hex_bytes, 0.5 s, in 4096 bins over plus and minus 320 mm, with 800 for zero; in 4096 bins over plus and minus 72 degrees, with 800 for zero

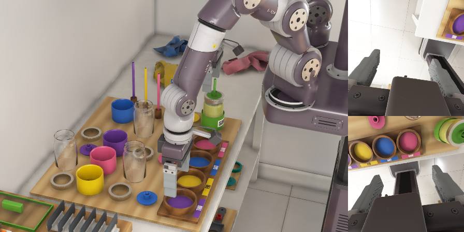R 141 912 1663, 0 100 0, 31 -1 95, 94. L 27 887 1117, 0 100 0, 31 -1 95, 94. Base. Camera 1211, 1 53 85, 100 -2 0

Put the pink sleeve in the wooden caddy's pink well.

7FB80F7FF8008008000007FC8107F78008008000008418CB817
